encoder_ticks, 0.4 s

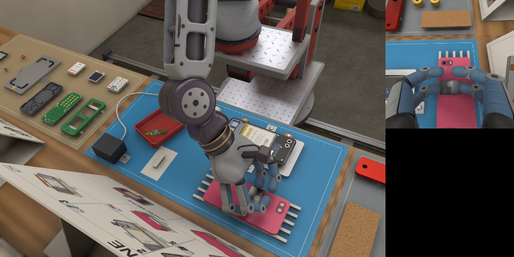R joints -20 35 104 54 42 -22, 834 330 833, -1 57 -82, 100 1 0, 12, tips 18 -17 129, 18 11 128, -18 25 131, -18 -26 130. Torso joints 294. Camera 1123 428 1404, -50 -42 -76, -52 84 -12
1824,2450,3229,2658,2527,1797,12,18,-17,129,18,11,128,-18,25,131,-18,-26,130,294

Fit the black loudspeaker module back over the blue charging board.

1824,2442,3226,2648,2534,1810,6,18,-15,128,18,8,127,-18,16,127,-18,-17,127,294
